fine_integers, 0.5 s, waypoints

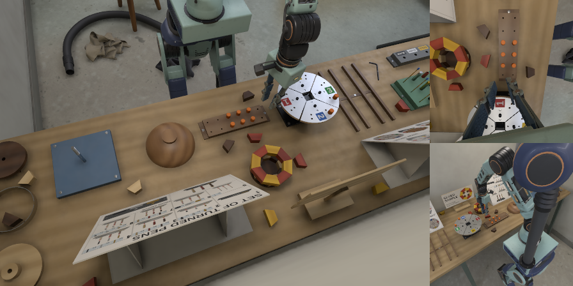R 445 85 960, 0 0 -100, -97 -26 0, 28. Base. Camera 855 -318 1662, -40 22 -89, 34 94 8
44460,8476,96003,-24920,19111,45,2773,0,0,0

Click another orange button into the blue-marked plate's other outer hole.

43868,5069,87911,-24969,19155,12,2772,4,-5,-1
